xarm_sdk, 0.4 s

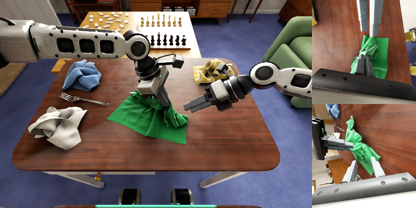R 375 -115 872, -3 76 -64, 33 -60 -73, 40. L 399 -33 873, -15 -40 -90, -94 34 0, 2. Base. Head 0 54. Camera 113 0 1259, 58 0 -81, 0 -100 0
right.set_servo_cartesian([374.7, -114.6, 872.0, -131.5, -13.7, 14.2])
right.set_gripper_position(309)
left.set_servo_cartesian([398.7, -33.4, 873.3, 179.8, -25.4, -109.8])
left.set_gripper_position(15)
base.move(0.0, 0.0, 0.0)
head.move(0.0, 54.4)

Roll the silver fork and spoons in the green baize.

right.set_servo_cartesian([357.9, -110.4, 874.2, -144.1, -19.8, 10.0])
left.set_servo_cartesian([398.6, -33.4, 873.6, 179.8, -25.3, -109.8])
left.set_gripper_position(23)
base.move(-0.1, 0.0, 0.0)
head.move(0.1, 54.5)
